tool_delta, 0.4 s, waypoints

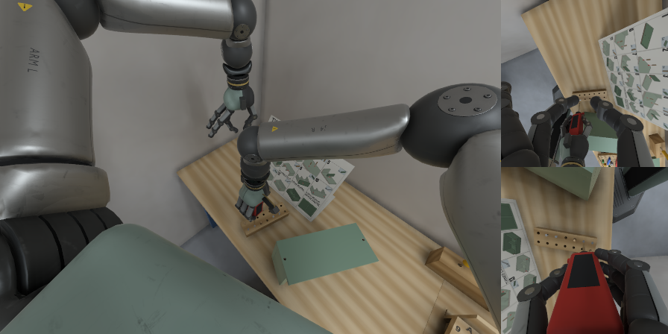R 14 572 292, 1 100 -1, -75 0 -67, 35, tips 0 -27 144, 23 24 146, 0 26 147, -23 23 146. L -34 397 501, 0 100 -1, 96 0 29, 16, tips 0 18 145, 23 -102 129, 0 -16 147, -23 -102 129. Base. Camera 774, 0 77 64, 100 0 0

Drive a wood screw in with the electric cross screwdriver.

R501499504500500500485t500536483i500478492m500476492r500479492 L499500500500500500501t500500501i500501500m500500500r500500500 B500500500
